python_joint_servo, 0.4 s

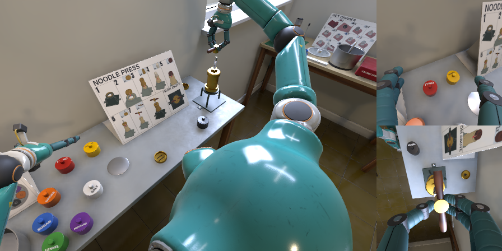R joints 97 83 -61 66 95 -109 8, 493 -496 320, 6 -1 -100, 100 -2 6, 15, tips 0 -15 144, 12 16 146, -12 17 146. L joints 38 63 -12 117 -118 63 -73, 552 246 198, 71 -38 -60, -47 -88 0, 126, tips 0 75 145, 12 -74 147, -12 -74 147. Torso joints 477. Base. Camera -2 208 691, 46 -51 -73, -71 -71 5
right.servo_j([1.685, 1.454, -1.062, 1.158, 1.651, -1.906, 0.138])
right.gripper.move(0.015)
right.move_thumb(0.000, -0.015, 0.144)
right.move_index(0.012, 0.016, 0.146)
right.move_middle(-0.012, 0.017, 0.146)
left.servo_j([0.668, 1.101, -0.209, 2.046, -2.065, 1.101, -1.281])
left.gripper.move(0.126)
left.move_thumb(0.000, 0.075, 0.145)
left.move_index(0.012, -0.074, 0.147)
left.move_middle(-0.012, -0.074, 0.147)
torso.move(0.477)
base.move(0.000, 0.000, 0.000)

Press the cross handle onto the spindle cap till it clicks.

right.servo_j([1.651, 1.487, -1.052, 1.212, 1.676, -1.882, 0.158])
right.gripper.move(0.000)
right.move_thumb(0.000, 0.013, 0.129)
right.move_index(0.012, -0.007, 0.135)
right.move_middle(-0.012, -0.009, 0.133)
